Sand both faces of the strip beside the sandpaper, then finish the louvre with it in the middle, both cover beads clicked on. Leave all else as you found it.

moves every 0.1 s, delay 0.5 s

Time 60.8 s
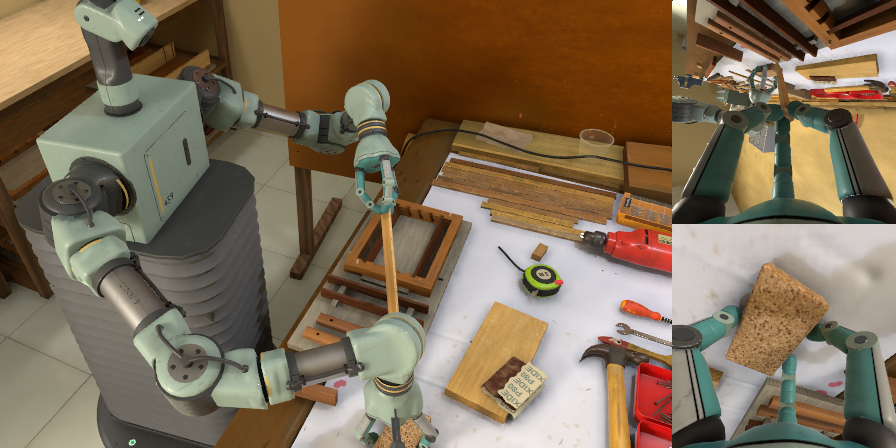C540 R518724381504600501414503550072t500440646i528523644m472523644e445668371 L519681479513556418567556549003t500513647i506495644m495495645e489696573

hold
R498499500i501500500m499500500 L499499499
hold
hold
R499498500
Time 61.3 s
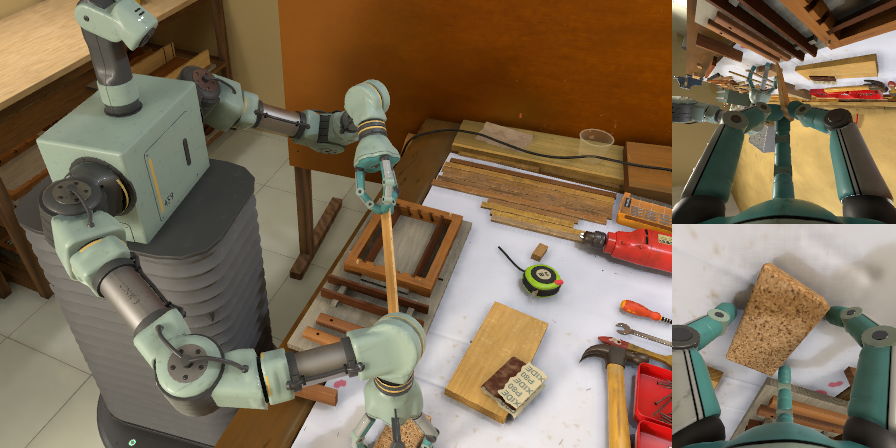C540 R518724381504600501414503550101t500439646i549529647m451529647e445668371 L519681479513557419567556549003t500513647i506495644m495495645e489696573

L499498501
hold
R499493501 L500498505500500498500
R499484501 L501499511500500495500
R498470503499499500500 L502499522500500490500
R498457506499497500500 L503499534500501485500
R497458514498492499500t500508500i493496500m507496500 L504499543500501481500
R495471524496486499500t500512500i490494500m510494500e505487503 L505499548500501479500
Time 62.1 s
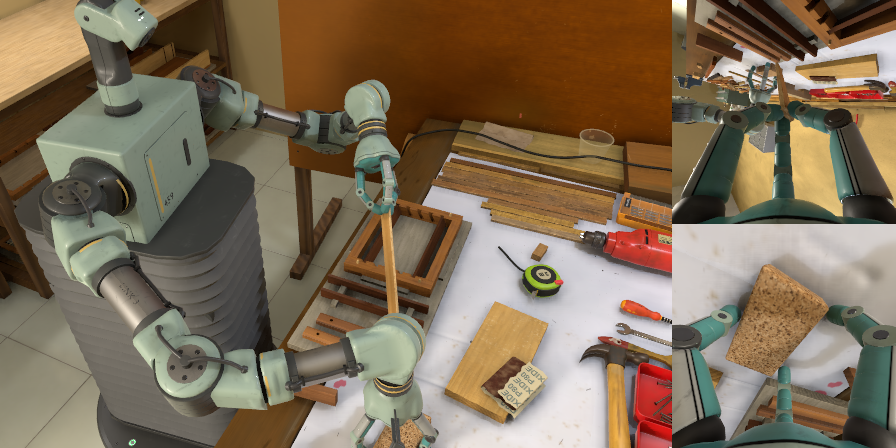C540 R518724381504600501414503550099t500442646i550529647m450529647e445668371 L519681479513557418567556549003t500513647i506495644m495495645e489696573

R494487532494481499500i490494500m510494500 L506499549501500478500
R494494536494480498500t500506500i490494500m510494500 L507500548501500478500e465506537
R494496536494479498500t500511500i490494500m510494500 L507500548501500478500
R494496536494479498500t500511500i490494500m510494500 L507500548501500479500
R494496535493479498500t500512500i490494500m511494500 L506499548501500479500
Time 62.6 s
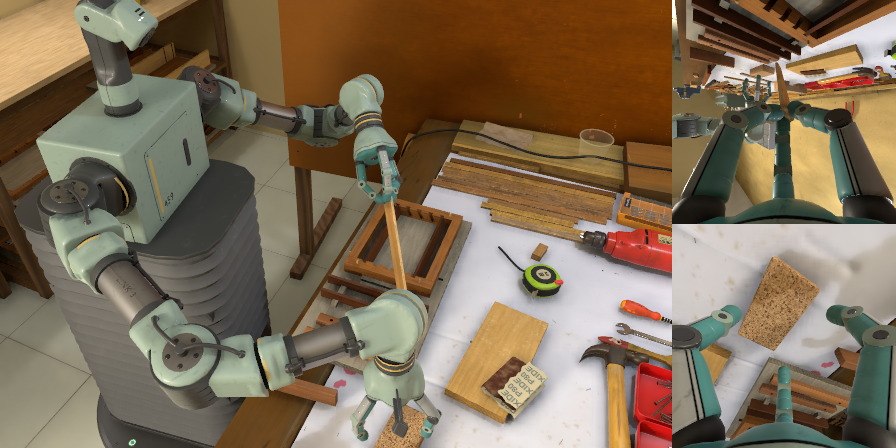C540 R518711383505600500412505547096t500444646i549528647m451528647e446660370 L521681489522554418576543549003t500513647i506495644m495495645e483696584

R494496535494479498500t500512500i489494500m511494500 L506499548500500478500
R493496535494479499500t500512500i489494500m511494500 L506500548500501478500
R493496535494479499500t500507500i495497500m505497500 L507500548501501478500
R493496535494479498500t500505500i496498500m504497500 L507500547501500478500
R494496535494479498500t500503499i496498498m504497498 L507500547501500478500e470516502
